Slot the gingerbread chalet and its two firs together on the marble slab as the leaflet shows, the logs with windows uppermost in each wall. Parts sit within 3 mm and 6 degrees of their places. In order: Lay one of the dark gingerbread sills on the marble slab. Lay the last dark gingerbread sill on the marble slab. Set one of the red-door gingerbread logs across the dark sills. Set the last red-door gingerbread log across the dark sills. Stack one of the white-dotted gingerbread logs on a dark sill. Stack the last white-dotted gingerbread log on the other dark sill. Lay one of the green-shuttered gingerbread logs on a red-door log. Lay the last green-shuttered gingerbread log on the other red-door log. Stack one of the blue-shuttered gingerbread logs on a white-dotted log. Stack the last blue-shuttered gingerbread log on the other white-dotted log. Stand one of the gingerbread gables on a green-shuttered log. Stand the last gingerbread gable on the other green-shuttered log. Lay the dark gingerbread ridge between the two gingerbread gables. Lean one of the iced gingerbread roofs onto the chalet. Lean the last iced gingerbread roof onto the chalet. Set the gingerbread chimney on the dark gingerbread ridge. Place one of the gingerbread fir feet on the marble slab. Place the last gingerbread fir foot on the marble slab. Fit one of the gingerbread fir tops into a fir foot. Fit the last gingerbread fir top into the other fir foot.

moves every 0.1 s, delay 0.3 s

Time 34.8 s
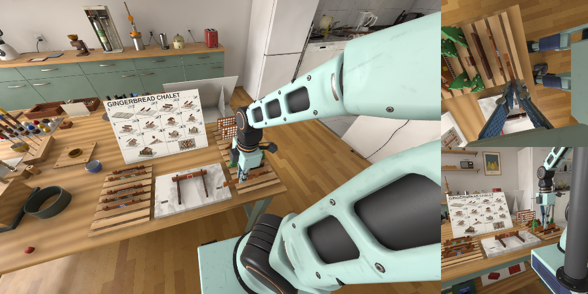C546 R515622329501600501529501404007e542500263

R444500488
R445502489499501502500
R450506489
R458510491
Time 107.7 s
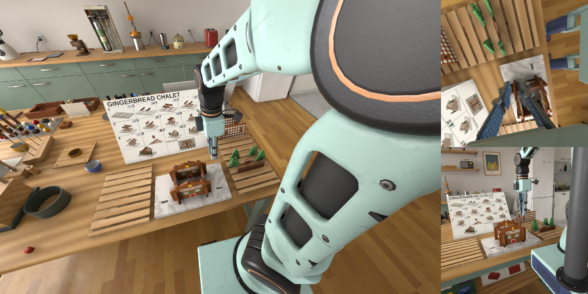C546 R498606348499600501529501404020e528499272

R545520508
R543522507500500500500
R539523507
R532523507500499499500e480506525
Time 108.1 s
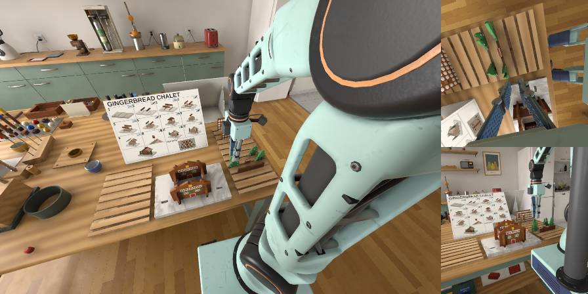C546 R516613351499600501530501404020e527499274

R521520504e483506522
R509515502
R503507500
hold
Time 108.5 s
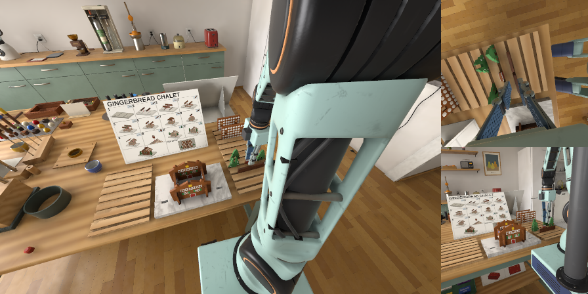C546 R535624354499600500530500405020e517502286

hold
R500511500
R499521500499500500500
R499522501
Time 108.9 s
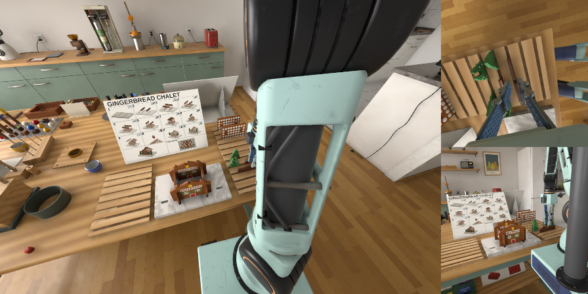C546 R536627354500600501530501405020e517502288

R500516500
R500509500
R500503500
hold
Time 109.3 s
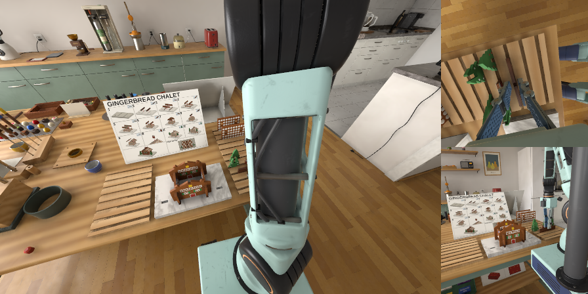C546 R536634355500600499530499405020e513505295

R500500500500500500480
hold
hold
hold
